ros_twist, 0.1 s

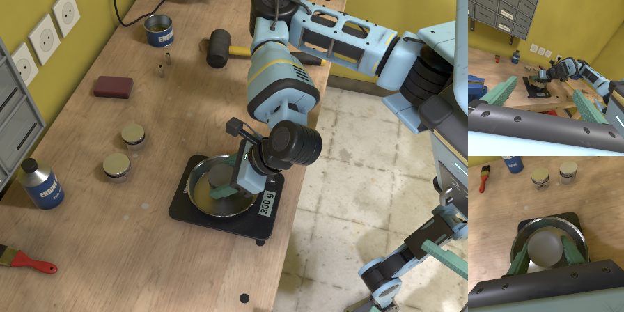R 483 -338 952, 50 -43 -75, -65 -76 0, 57. L 392 36 1134, 27 -96 -7, -94 -28 21, 110. Camera 704 127 1741, -28 -52 -81, -88 48 -1

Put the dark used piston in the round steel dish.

right_twist: {linear: {x: -0.003, y: -0.007, z: -0.052}, angular: {x: 0.00, y: 0.00, z: 0.00}}
right_gripper: {position: 0.040}
left_twist: {linear: {x: 0.000, y: 0.000, z: 0.000}, angular: {x: 0.00, y: 0.00, z: 0.00}}
left_gripper: {position: 0.110}
